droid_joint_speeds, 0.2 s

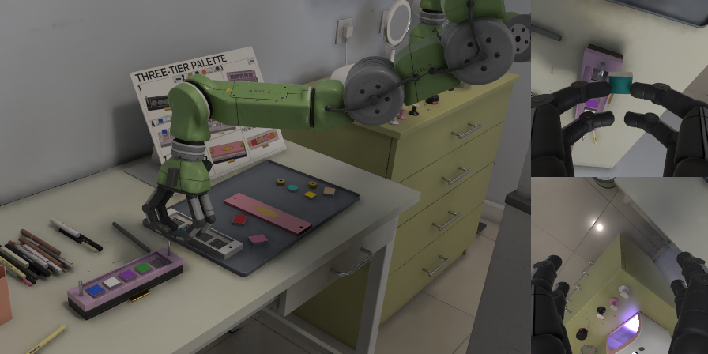R joints 10 -36 91 54 126 140 63, 436 -259 243, 0 0 -100, 60 80 0, 126, tips 18 -74 147, 18 74 147, -18 74 147, -18 -74 147. L joints 43 -21 68 40 16 -99 16, 338 517 89, -12 23 -97, -90 -44 1, 18, tips 18 17 131, 18 -17 131, -18 -13 129, -18 13 129. Torso joints 796. Base. Camera -503 1012 695, 69 -57 -44, -61 -79 6

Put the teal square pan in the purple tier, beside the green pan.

[0.00, 0.00, 0.00, 0.00, 0.00, 0.00, 0.00, 0.00, 0.000, 0.000, 0.000, 0.000, 0.000, 0.000, 0.000, 0.000, 0.000, 0.000, 0.000, 0.000, 0.14, 0.21, -0.16, 0.01, 0.01, 0.21, -0.97, 0.97, 0.000, 0.000, 0.000, 0.000, 0.000, 0.000, 0.000, 0.000, 0.000, 0.000, 0.000, 0.000, 0.000, 0.000, 0.000, 0.00]
